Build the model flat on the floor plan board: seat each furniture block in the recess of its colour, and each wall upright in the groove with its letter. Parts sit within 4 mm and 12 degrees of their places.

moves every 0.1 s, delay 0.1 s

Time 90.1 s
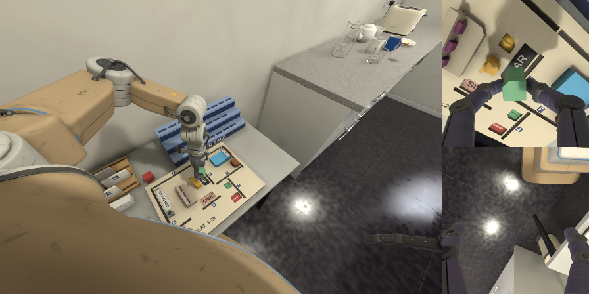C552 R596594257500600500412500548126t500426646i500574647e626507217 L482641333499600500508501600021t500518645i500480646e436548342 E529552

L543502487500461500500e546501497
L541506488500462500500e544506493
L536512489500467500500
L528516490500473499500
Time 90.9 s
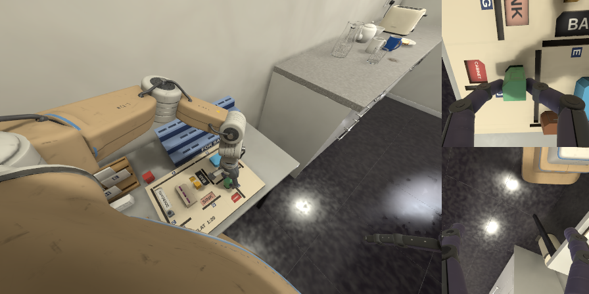C551 R596594257500600500412500548126t500426646i500574647e626507217 L506649326500600499439500579021t500518645i500480646e459555337 E529552

hold
L498499500500500500500
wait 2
L498499499500500501500
L497499499
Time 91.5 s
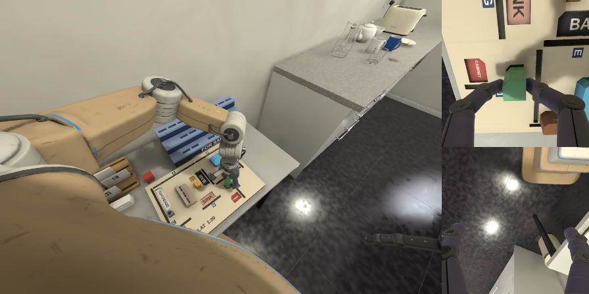C551 R596594257500600500412500548126t500426646i500574647e626507217 L506649327500600499438500579021t500518645i500480646e460555337 E529552

hold
hold
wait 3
L498499500
L497499500
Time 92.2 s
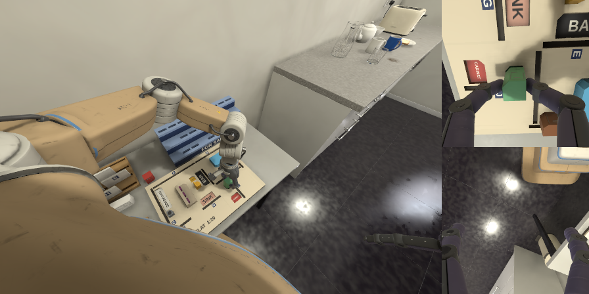C551 R596594257500600500412500548126t500426646i500574647e626507217 L505649326499600499438500579021t500518645i500480646e460555337 E529552

hold
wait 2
L500499499
L501500498499500500500
L500501498
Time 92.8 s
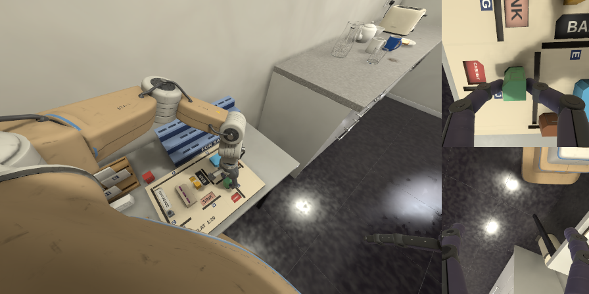C551 R596594257500600500412500548126t500426646i500574647e626507217 L505650326499600499438500579021t500518645i500480646e460555337 E529552

L499501499
L499502500
L499502500
L499503499
